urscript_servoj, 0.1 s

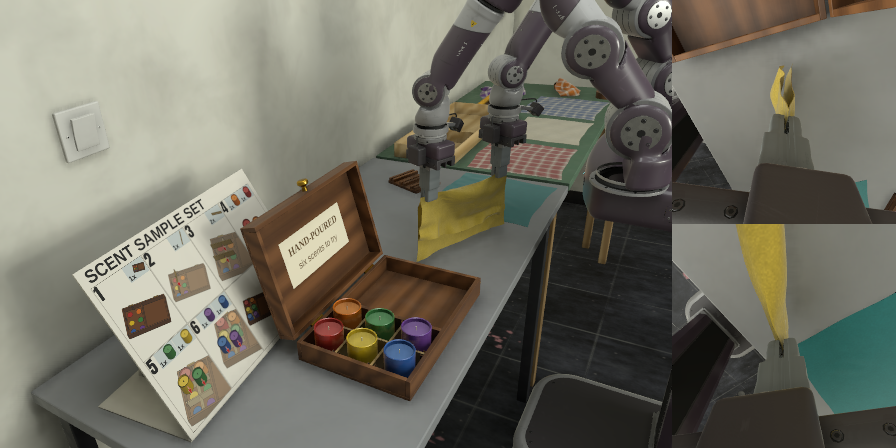R joints -43 26 8 112 0 33 -22, 333 64 167, 0 1 -100, 91 -42 0, 2. L joints 10 35 -10 122 0 32 55, 423 252 169, 1 0 -100, 91 -42 1, 2. Torso joints 719. Base. Camera -5 1253 650, 50 -74 -45, -85 -53 -6
servoj([-0.7458, 0.4581, 0.1408, 1.9513, 0.0041, 0.5817, -0.3919]) # right
rq_move(250) # right
servoj([0.1721, 0.6120, -0.1804, 2.1368, 0.0007, 0.5640, 0.9645]) # left
rq_move(250) # left
set_torso([0.719])
set_base([0.000, 0.000, 0.0000])

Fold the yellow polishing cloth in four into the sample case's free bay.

servoj([-0.7236, 0.4726, 0.1332, 1.9279, 0.0051, 0.5998, -0.4410]) # right
rq_move(249) # right
servoj([0.1688, 0.6207, -0.1839, 2.1196, 0.0015, 0.5774, 0.9933]) # left
rq_move(248) # left
set_base([0.000, 0.000, -0.0001])
